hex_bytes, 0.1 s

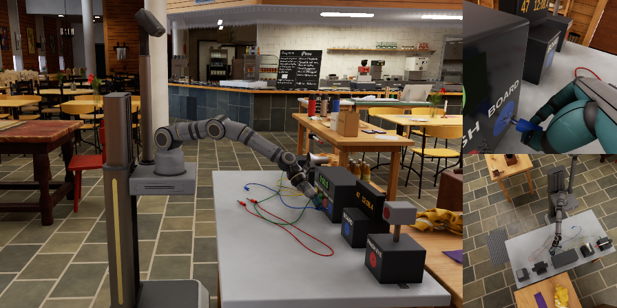R 344 537 1414, 54 84 4, 7 0 -100, 3, tips 13 28 104, 13 50 106, 5 38 52. Base. Camera 588, 0 23 97, 100 -2 0

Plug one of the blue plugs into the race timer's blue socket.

813803811800800800FFF800800800800800800800800800800800800
